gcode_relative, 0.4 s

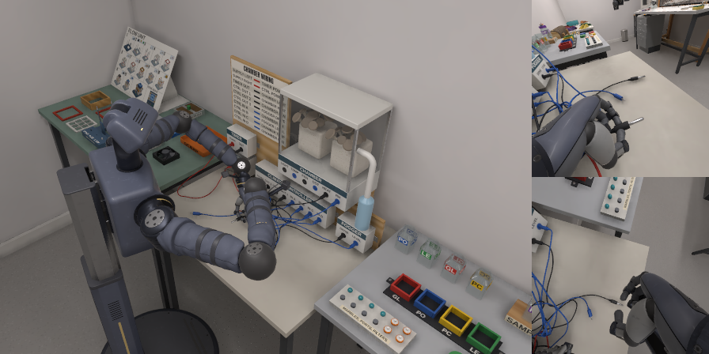R 414 -200 1030, 18 60 -78, 0 -79 -61, 9, tips 18 30 106, 18 64 108, 7 43 74, -10 40 66, -22 39 60. L 441 50 846, -44 -11 -89, -24 97 0, 1, tips 18 -36 106, 18 -58 108, 7 -45 62, -10 -43 55, -22 -42 50. Base. Camera -142 -1209 2133, 39 69 -61, 88 -48 1

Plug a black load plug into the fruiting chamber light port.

T1 G91 G1 X0.0 Y0.0 Z0.0 A0.0 B0.0 C0.0 S9.3
T2 G91 G1 X11.1 Y11.9 Z40.1 A5.3 B0.4 C-25.6 S0.0
T2 M100 (thumb) 0.1 -2.4 -1.7
T2 M100 (index) 0.0 1.7 -1.7
T2 M100 (little) -0.4 1.0 1.1
